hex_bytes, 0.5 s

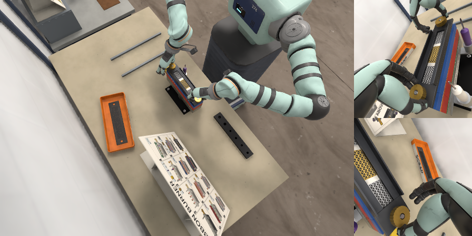R -23 795 501, 6 97 22, -71 20 -68, 51, tips 8 7 104, 18 70 105, 3 71 105. L 108 787 350, 0 100 7, 100 0 -5, 31, tips 13 -17 105, 17 -61 106, 3 -61 106. Base. Camera 940, 2 95 32, 100 -2 0

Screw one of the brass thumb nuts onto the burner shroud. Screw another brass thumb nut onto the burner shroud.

85173A7DF6046517897E280480D7FC8007A88008037A98017FA8058018008008009C6800800800800800800800800800800800800
